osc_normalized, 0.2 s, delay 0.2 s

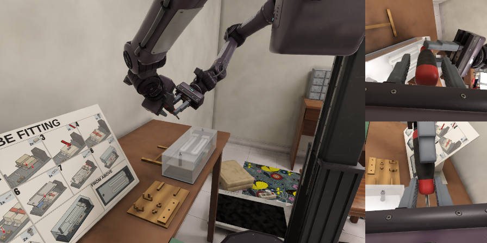R 446 38 232, 45 80 -39, 87 -29 41, 27. L 450 76 254, -1 -82 -58, -34 -54 77, 52. Base. Camera 216 727 454, 25 -90 -35, -96 -27 2

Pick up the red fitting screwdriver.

[0.001, 0.002, 0.001, 0.000, 0.000, 0.000, 0.69, 0.000, 0.000, 0.000, 0.000, 0.000, 0.000, 0.64, 0.000, 0.000, 0.000]
